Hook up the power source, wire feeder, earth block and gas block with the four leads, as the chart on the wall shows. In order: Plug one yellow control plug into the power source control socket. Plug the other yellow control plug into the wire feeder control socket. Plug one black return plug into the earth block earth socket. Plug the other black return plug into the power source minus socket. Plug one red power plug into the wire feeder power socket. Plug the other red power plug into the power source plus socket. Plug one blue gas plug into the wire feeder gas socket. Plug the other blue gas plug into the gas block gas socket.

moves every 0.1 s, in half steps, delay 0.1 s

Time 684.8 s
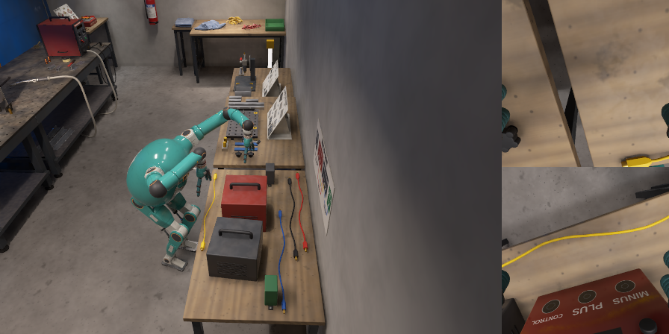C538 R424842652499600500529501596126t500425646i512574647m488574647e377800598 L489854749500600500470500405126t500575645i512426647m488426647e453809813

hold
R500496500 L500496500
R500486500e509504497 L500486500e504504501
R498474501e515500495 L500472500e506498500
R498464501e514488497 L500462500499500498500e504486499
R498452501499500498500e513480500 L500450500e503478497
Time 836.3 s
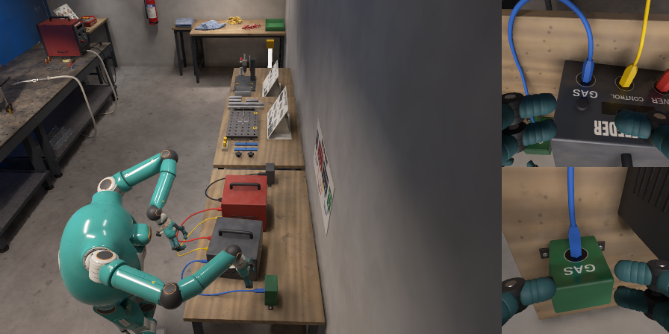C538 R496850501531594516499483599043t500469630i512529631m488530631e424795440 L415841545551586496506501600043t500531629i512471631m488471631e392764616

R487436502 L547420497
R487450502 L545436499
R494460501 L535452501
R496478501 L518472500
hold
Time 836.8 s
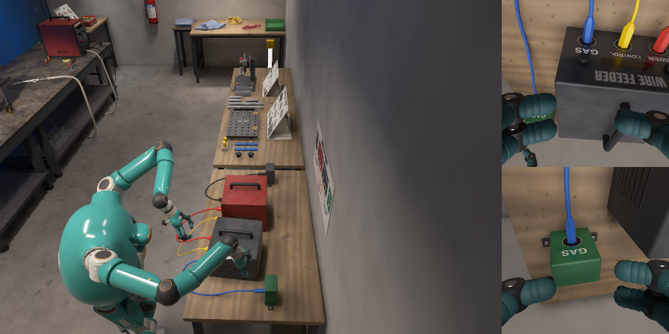C538 R493836501531594516499483599043t500469630i512529631m488530631e423787439 L425824545551586496506501600043t500531629i512471631m488471631e386754619

R500500500
hold
hold
hold
hold
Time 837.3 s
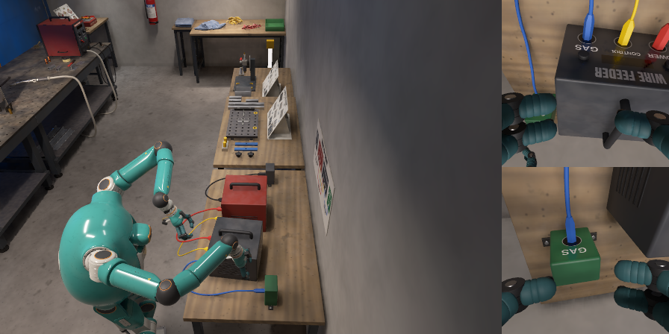C538 R493836501530594516499483599043t500469630i512529631m488530631e423786439 L425823545551586496506501600043t500531629i512471631m488471631e386754619

hold
hold
hold
hold
hold
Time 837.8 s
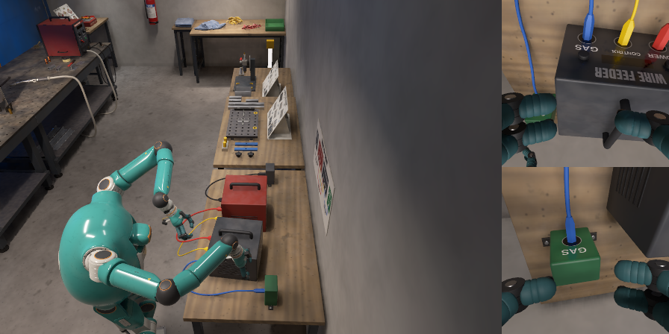C538 R493836501530594516499483599043t500469630i512529631m488530631e423786439 L425823545551586496506501600043t500531629i512471631m488471631e386754619

done
